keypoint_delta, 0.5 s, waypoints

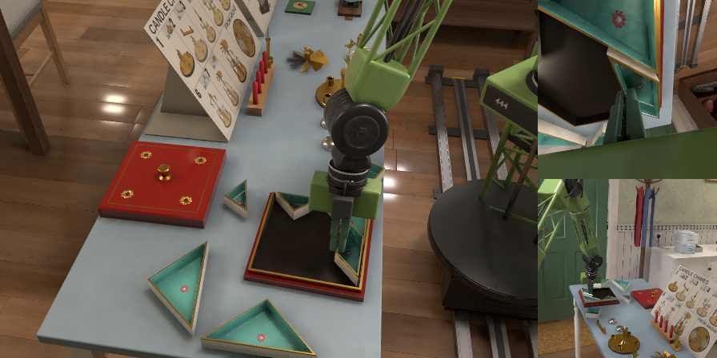R 113 747 601, -6 96 -27, 97 0 -23, 2. Base. Camera 1574, 0 69 72, 100 1 0

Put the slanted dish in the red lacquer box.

R502511499505500498496500500 B500500500
